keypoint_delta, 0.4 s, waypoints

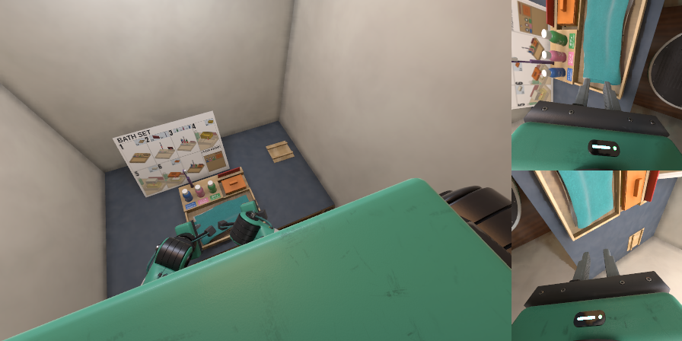R 7 731 289, 17 81 56, -31 -49 81, 26. L -208 748 221, 3 84 54, 31 51 -80, 26. Base. Head -21 57. Camera 888, 0 84 54, 100 0 0

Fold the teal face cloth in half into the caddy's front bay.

done
